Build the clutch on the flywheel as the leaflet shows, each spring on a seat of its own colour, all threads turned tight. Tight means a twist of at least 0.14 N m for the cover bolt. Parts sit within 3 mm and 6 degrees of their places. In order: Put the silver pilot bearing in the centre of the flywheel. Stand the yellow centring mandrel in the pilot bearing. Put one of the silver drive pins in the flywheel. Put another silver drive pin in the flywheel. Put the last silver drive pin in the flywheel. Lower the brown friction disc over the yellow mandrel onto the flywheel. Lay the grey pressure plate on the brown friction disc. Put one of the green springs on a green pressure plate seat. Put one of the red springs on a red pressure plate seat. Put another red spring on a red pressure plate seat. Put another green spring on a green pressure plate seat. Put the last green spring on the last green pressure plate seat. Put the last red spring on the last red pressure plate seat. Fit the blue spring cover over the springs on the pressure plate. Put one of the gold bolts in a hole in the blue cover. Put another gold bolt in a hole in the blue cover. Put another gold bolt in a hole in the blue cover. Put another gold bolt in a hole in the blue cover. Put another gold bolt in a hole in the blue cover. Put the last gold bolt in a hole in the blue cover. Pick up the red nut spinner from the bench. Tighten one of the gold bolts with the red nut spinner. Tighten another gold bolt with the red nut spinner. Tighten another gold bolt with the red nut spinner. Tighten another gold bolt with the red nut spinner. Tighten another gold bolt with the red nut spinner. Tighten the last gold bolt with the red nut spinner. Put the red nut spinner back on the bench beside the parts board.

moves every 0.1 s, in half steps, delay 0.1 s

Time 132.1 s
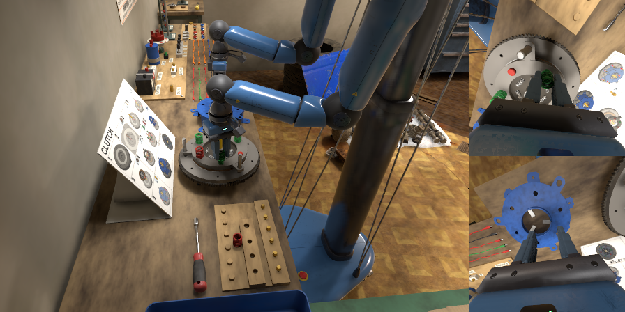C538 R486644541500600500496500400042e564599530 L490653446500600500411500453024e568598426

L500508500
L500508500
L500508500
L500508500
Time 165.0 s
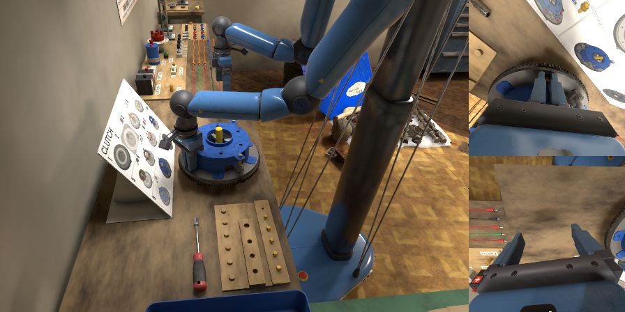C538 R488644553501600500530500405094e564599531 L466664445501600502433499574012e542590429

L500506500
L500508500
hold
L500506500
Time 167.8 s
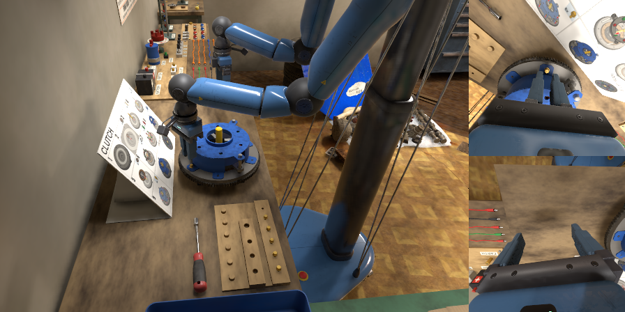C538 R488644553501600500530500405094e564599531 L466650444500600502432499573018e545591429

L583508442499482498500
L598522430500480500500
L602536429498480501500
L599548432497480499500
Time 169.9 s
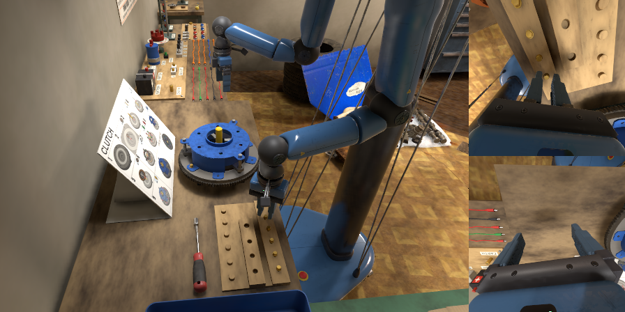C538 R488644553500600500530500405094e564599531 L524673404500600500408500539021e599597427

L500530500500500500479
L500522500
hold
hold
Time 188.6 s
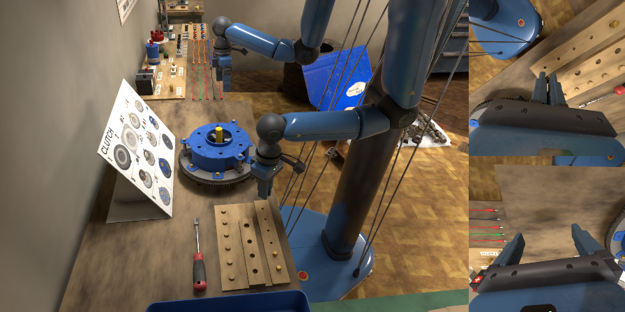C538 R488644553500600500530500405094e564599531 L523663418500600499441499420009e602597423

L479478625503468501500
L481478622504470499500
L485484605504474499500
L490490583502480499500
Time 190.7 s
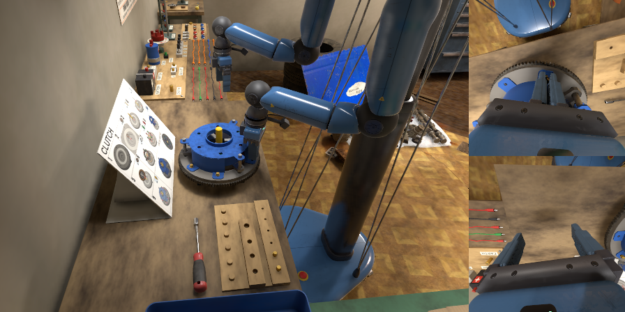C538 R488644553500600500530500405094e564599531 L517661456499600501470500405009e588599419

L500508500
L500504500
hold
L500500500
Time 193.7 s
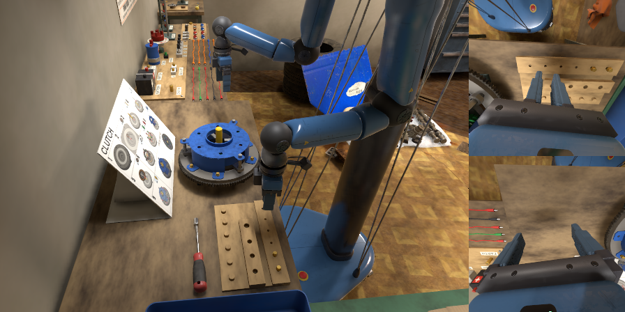C538 R488644553500600500530500405094e564599531 L525663401500600501499501400021e600597428

L518532385497482499500
L514528399496486499500
L512524421496490499500
L507520455498494501500
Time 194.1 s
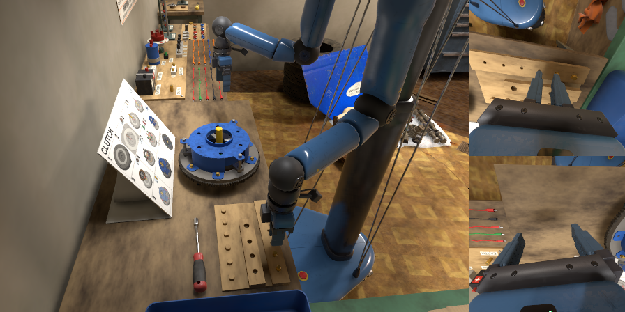C538 R488644553500600500530500405094e564599531 L529670378500600501510501401021e590598429

L501516485
L499508496
L500502500
hold
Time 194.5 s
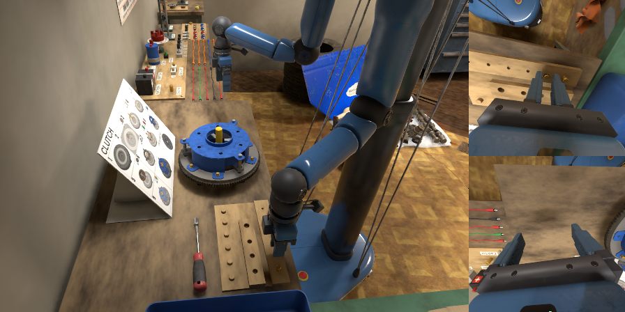C538 R488644553500600500530500405094e564599531 L529673374499600500512500401021e587599427

hold
hold
L500518500499498498500
L500532500499498498479
L498522501
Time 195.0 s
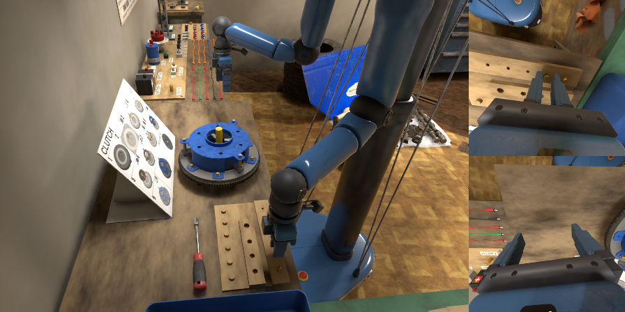C538 R488644553500600500530500405094e564599531 L529673374500600500512500401021e587599427

hold
hold
hold
hold
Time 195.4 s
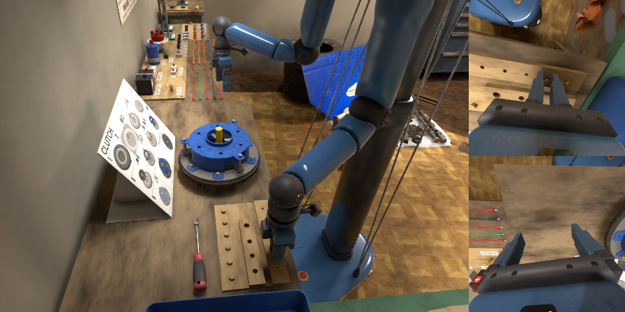C538 R488644553500600500530500405094e564599531 L529677374500600500513500401012e586599426

hold
hold
L499486498
L500470500
L501464502
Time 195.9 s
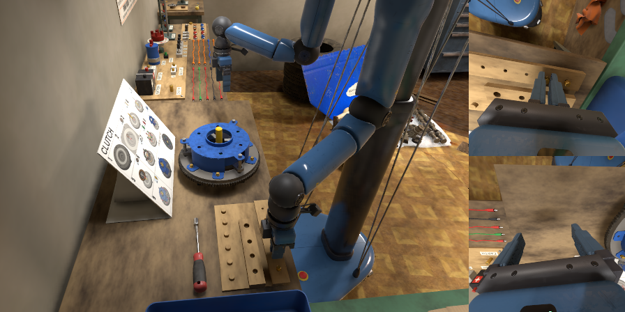C538 R488644553500600500530500405094e564599531 L529676374500600500513500401012e586599427

L500464506
L497468533500496500500
L492472565500494500500
L488472590500492500500
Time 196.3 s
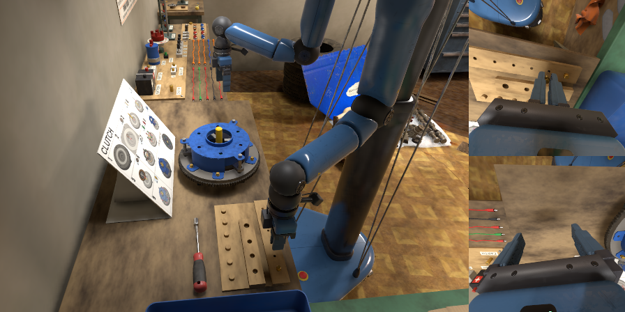C538 R488644553500600500530500405094e564599531 L529668377500600500514500401012e589598429

L486468607503488501500
L484464614503488501500
L484464614502488499500
L484464614502488499500
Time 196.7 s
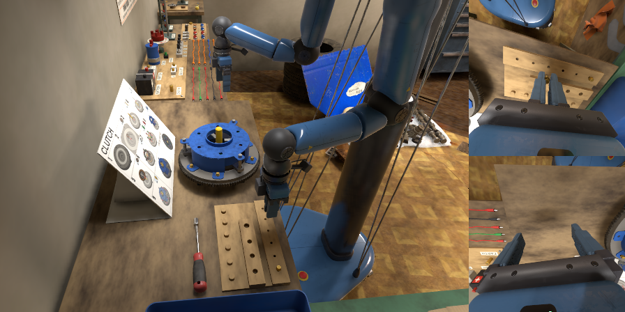C538 R488644553500600500530500405094e564599531 L525661399500600499522499402012e599597429

L484464614503488501500
L484466614503488501500
L484466614502486499500
L483464617502486499500
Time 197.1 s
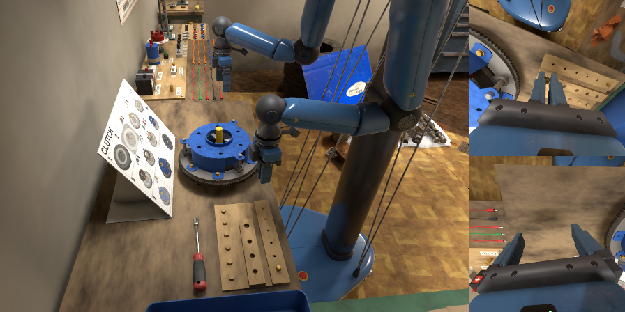C538 R488644553500600500530500405094e564599531 L522653424500600499530499405012e602597421

L483464617502488499500
L483464617502488499500
L483466617502488499500
L483478617502488499500
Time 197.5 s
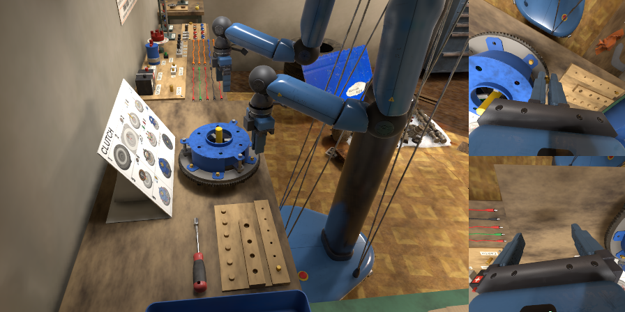C538 R488644553500600500530500405094e564599531 L518646449500600499540499408012e591598418

L483492617502488499500
L485500604502488499500
L488508583502490499500
L491528550
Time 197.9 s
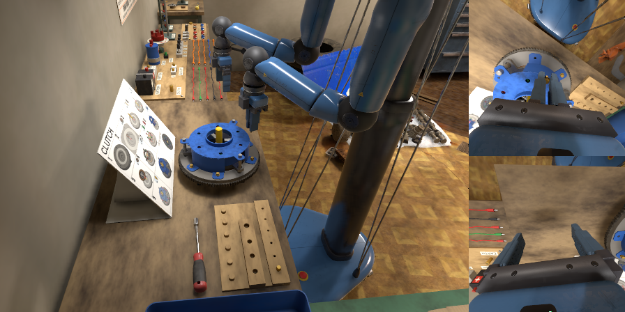C538 R488644553501600500530500405094e564599531 L515643474501600499548499412012e577599426

L496548518
L499558503
L500556500
L500544500
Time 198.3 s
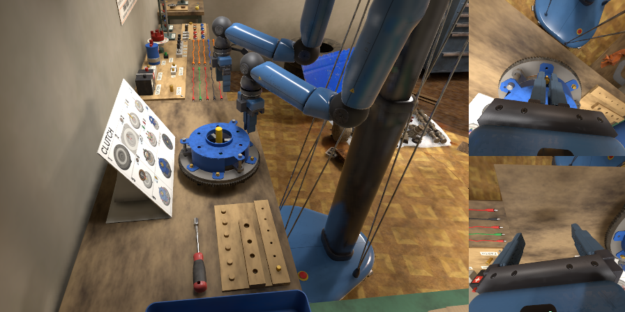C538 R488644553500600500530500405094e564599531 L514652480501600499550499413012e574598429

L500528500
L500514500
hold
hold
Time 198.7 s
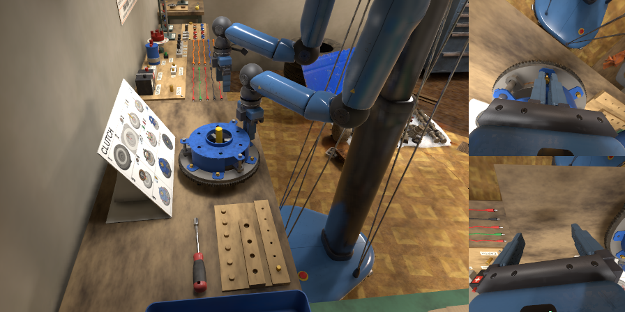C538 R488644553500600500530500405094e564599531 L514659480501600500550499413012e574598428

hold
hold
hold
hold
L500502500
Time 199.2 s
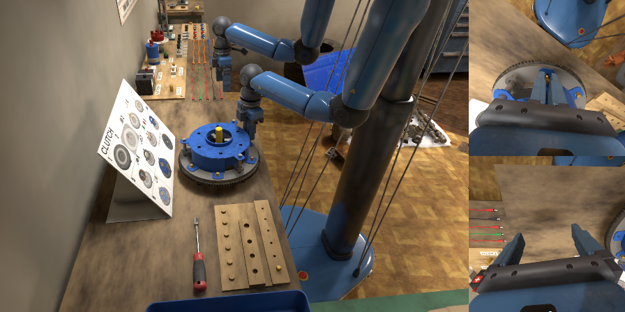C538 R488644553500600500530500405094e564599531 L514659480501600500550499413012e574598428

L500506500
L499508498
L500508500
L502508499
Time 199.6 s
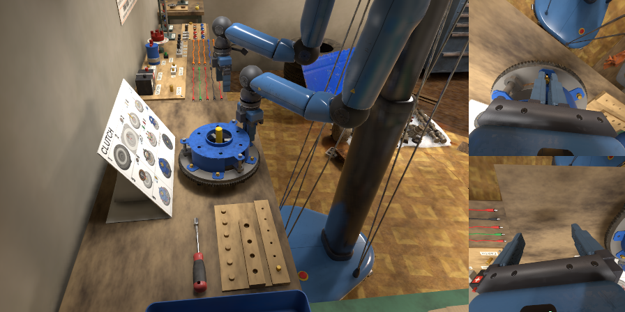C538 R488644553500600500530500405094e564599531 L514661480501600500550499413012e574598428

L502508499
L500510500
L500512500
L500508500
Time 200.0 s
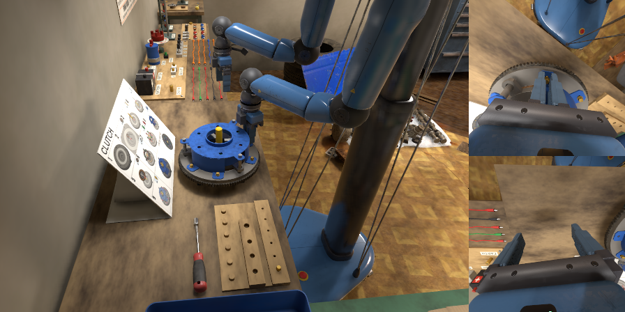C538 R488644553500600500530500405094e564599531 L514662480501600500550499413012e574598428

hold
hold
L500500500501500502510
L500500500501500502507
hold
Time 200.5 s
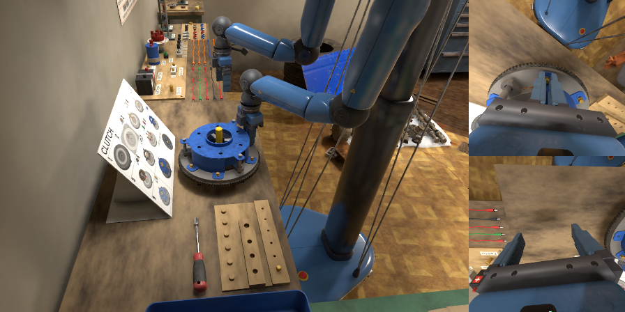C538 R488644553500600500530500405094e564599531 L514663480501600500550499413011e574598428

hold
hold
hold
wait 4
L500470500
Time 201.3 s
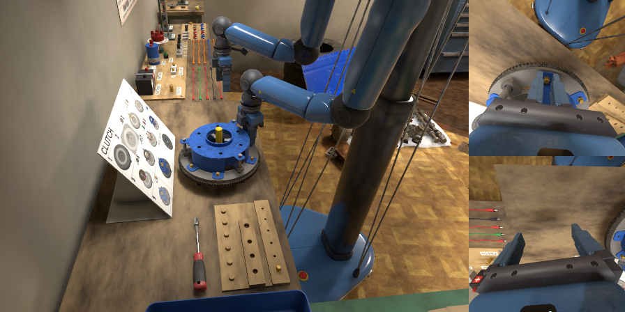C538 R488644553500600500530500405094e564599531 L514664480500600500550500413018e574598428

L500438500
L501424497
L502426489499498498503
L504450464499494498500
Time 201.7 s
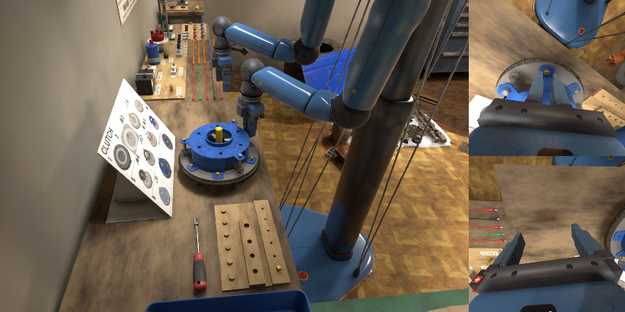C538 R488644553500600500530500405094e564599531 L514653480500600500550500413018e575598428

L508478435500490500500
L513494408500484500500
L515498390500482500500
L515500384500482500500
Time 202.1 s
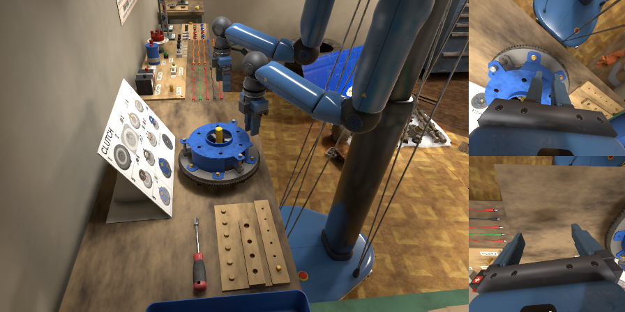C538 R488644553501600500530499405094e564599531 L516646467500600500556500417021e581599422

L517502383498480501500
L516512386498480501500
L514522386498482501500
L514530386497482499500
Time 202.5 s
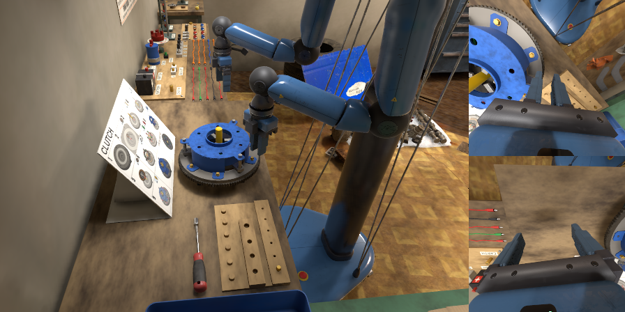C538 R488644552500600500530500405094e564599531 L519646441500600501568501426021e595598418

L515534388498482501500
L515536388498482501500
L515538388498482501500
L515538388498482501500
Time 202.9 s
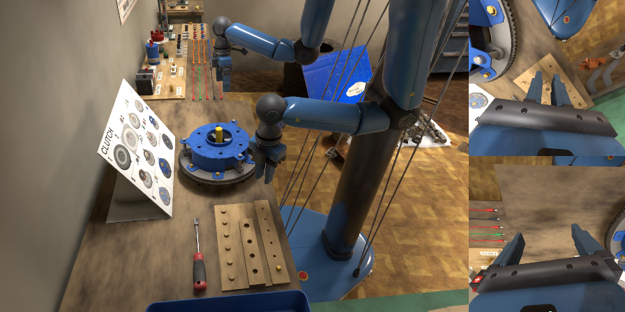C538 R488644553500600500530500405094e564599531 L523653417500600501577501436021e602596424

L514538386497482499500
L514536386496482499500
L514536386496482499500
L512536387498482501500
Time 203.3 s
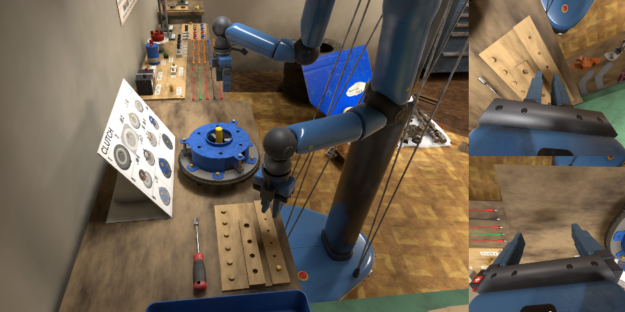C538 R488644553500600500530500405094e564599531 L527662393500600501585500448021e596597430

L513536391498484501500
L513532406497486499500
L509526426497488499500
L504520458
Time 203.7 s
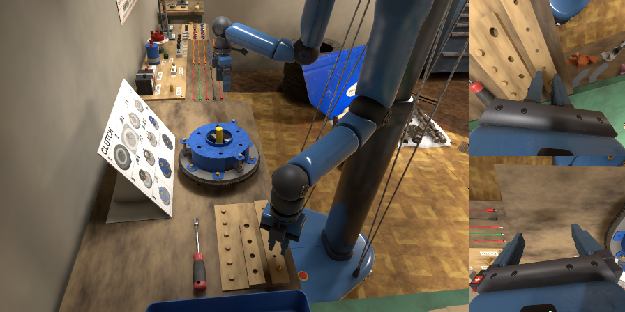C538 R488644553500600500530500405094e564599531 L530669370500600501591500459021e585599426

L501516485
hold
L500502500
hold
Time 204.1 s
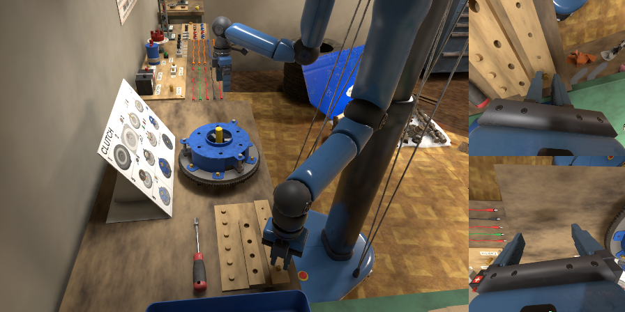C538 R488644553500600500530500405094e564599531 L530673364500600500592500461021e582599423

hold
hold
L500516500500498500500
L500530500500498500479
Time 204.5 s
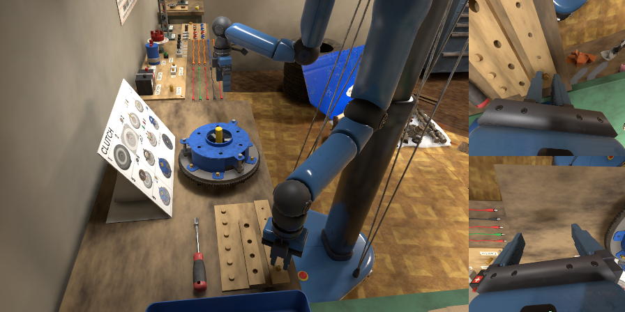C538 R488644553500600500530500405094e564599531 L530673364500600500592500461021e582599423

L499522498
hold
hold
L500500500
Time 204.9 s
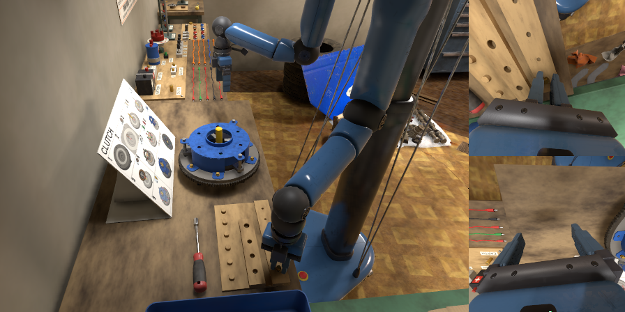C538 R488644553500600500530500405094e564599531 L530677364500600500592500462012e582599422

hold
hold
hold
L500484500
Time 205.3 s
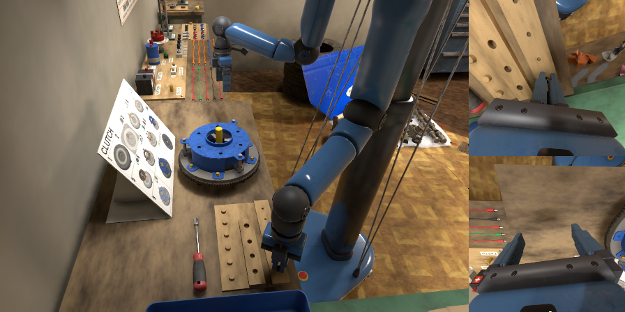C538 R488644553500600500530500405094e564599531 L530677364500600500592500462009e582599422

L500466500
L500458500
L501458508500498500500
L499464539500496500500
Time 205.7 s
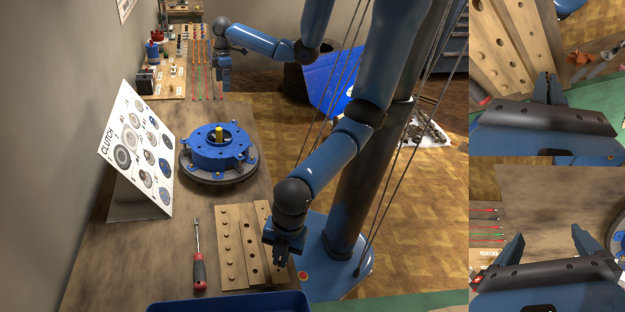C538 R488644553501600500530500405094e564599531 L530670364500600500592500462009e583599423

L498470571500492500500
L496470599500488500500
L496466617503486501500
L496464623503486501500
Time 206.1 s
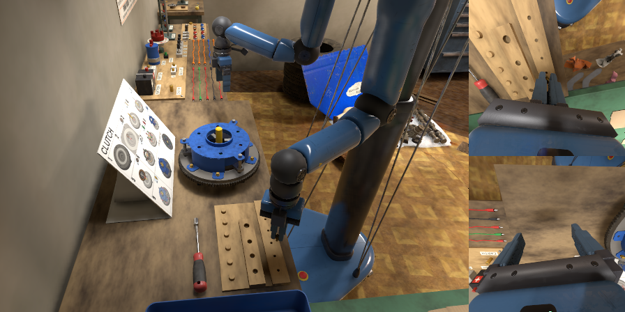C538 R488644553501600500530500405094e564599531 L529663382500600499595499469009e591598430

L491466622502486499500
L483466621502484499500
L476464622503484501500
L472464621503486501500
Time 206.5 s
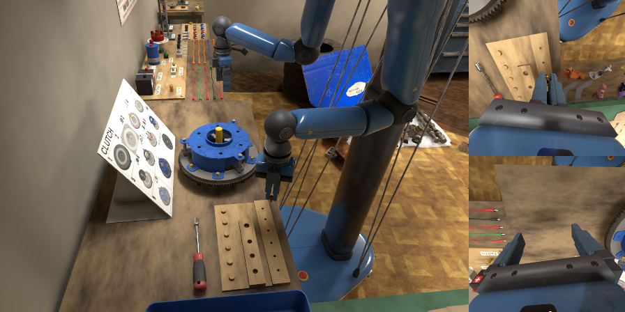C538 R488644553500600500530500405094e564599531 L526655408500600499598499480009e603596429

L469464620503486501500
L465464619502484499500
L460464619502484499500
L455464616502484499500
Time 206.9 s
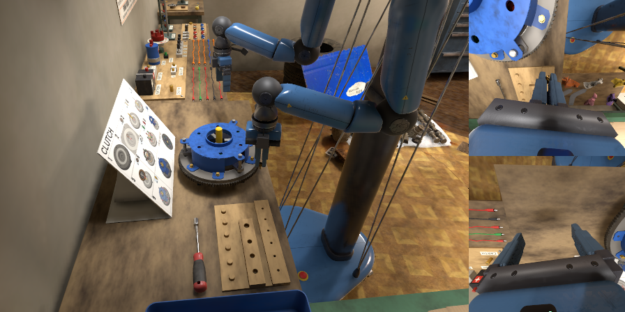C538 R488644553500600500530500405094e564599531 L520648431500600499599500490009e599597419

L449464617502484499500
L442468615502484499500
L437474613503484501500
L432484610503484501500
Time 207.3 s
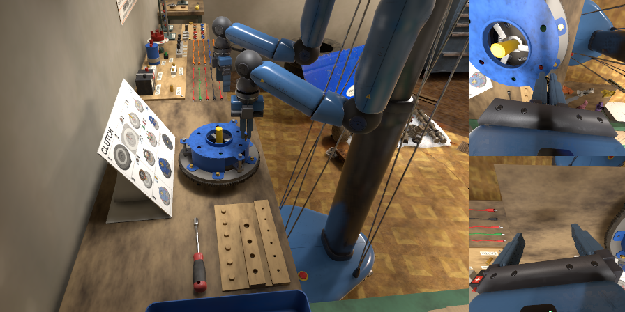C538 R488644553500600500530500405094e564599531 L508639459500600499600500503009e580599423

L426492608502484499500
L423502605500486500500
L421510599501486502500
L427516586503488501500
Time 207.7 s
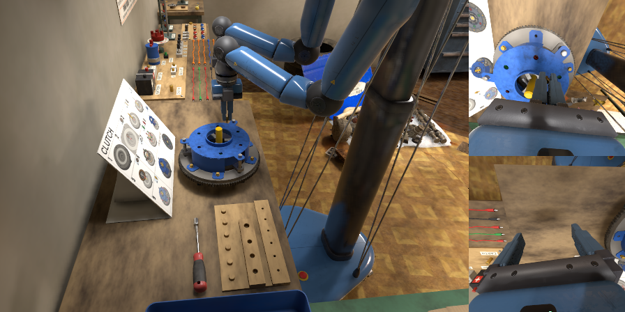C538 R488644553500600500530500405094e564599531 L492639482501600499599499514009e559595437

L439522567503490501500
L463538539501494502500
L484552514
L496560501
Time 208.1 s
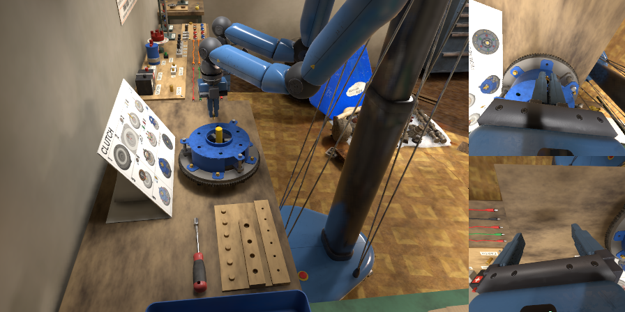C538 R488644553501600500530500405094e564599531 L482646494501600499598500521009e546588448

L499560498
L500546500
L498530501
L500514500
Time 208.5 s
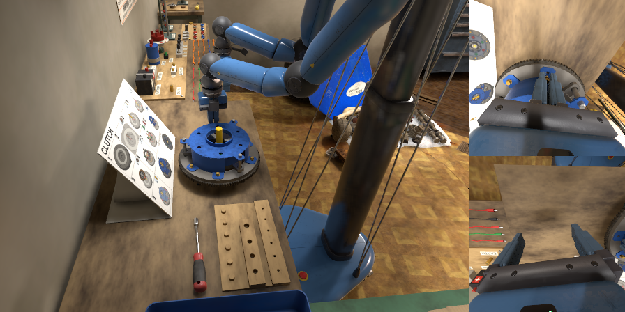C538 R488644553500600500530500405094e564599531 L481657494500600499598500521009e545587448

hold
hold
hold
hold
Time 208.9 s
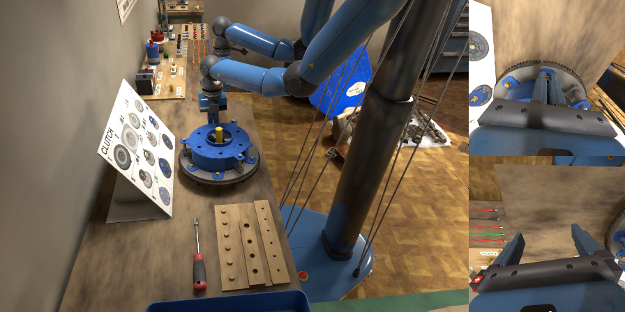C538 R488644553500600500530500405094e564599531 L481659494500600499598500521009e545587448

L500500500
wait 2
L500500500
L500504500
L501508502498500501500
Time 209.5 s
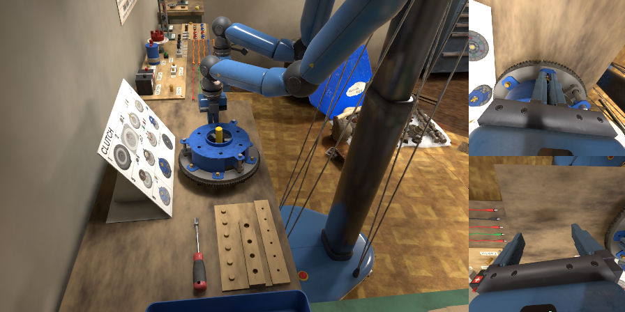C538 R488644553500600500530500405094e564599531 L481659494500600499598500521009e545587448

L499508503
L498508501
L500510500
L500510500
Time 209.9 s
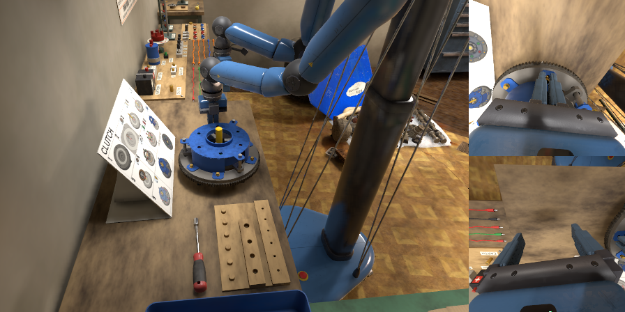C538 R488644553500600500530500405094e564599531 L481661495500600498598500521009e544587449

L502514499
L500500500
hold
hold
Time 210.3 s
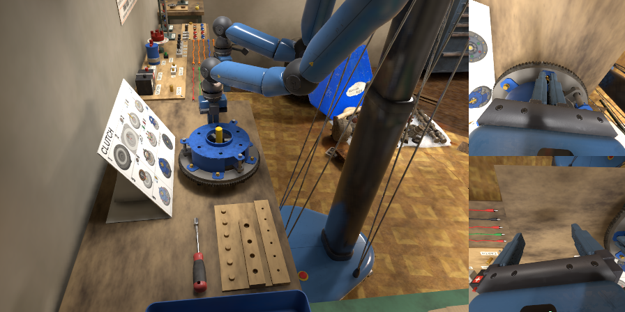C538 R489644552500600500530500405094e564599531 L481661495499600498598501521009e544587449

hold
hold
hold
L502494499
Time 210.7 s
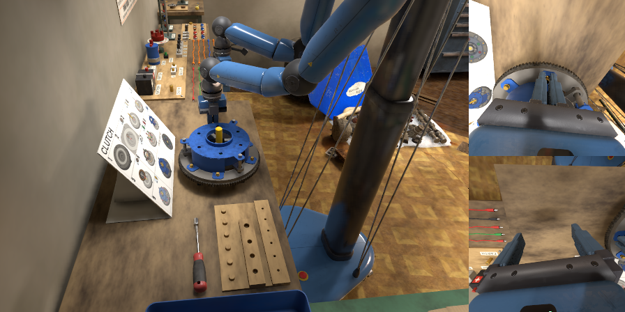C538 R488644553501600500530500405094e564599531 L481661495500600498598500521009e544586449

L503488501
L501490502
hold
hold
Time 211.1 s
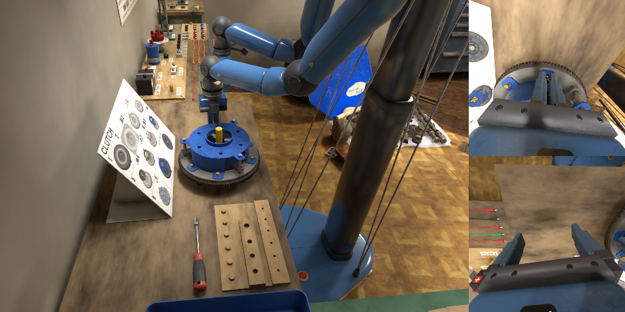C538 R488644553501600500530500405094e564599531 L481659495500600499598501521009e545587449

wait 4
L500502500
L500506500
L502508499
L502510499
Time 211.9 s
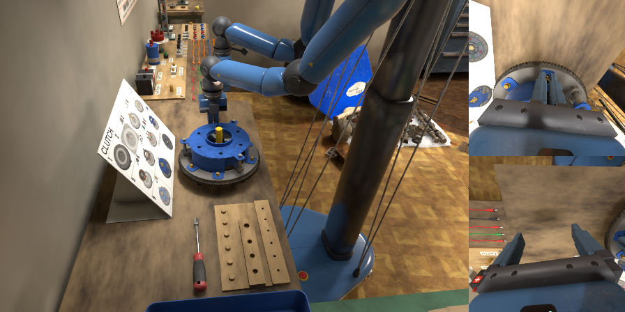C538 R488644553500600500530500405094e564599531 L481660495500600498598500521009e545587449

L500510500
L500510500
L500510500
L498510501
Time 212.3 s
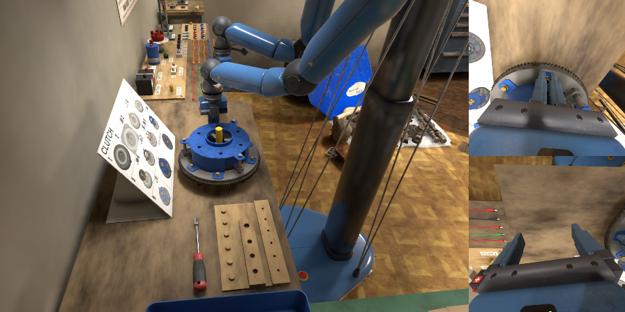C538 R488644553500600500530500405094e564599531 L482662495500600498598500521009e544586449

L498508501
hold
hold
hold
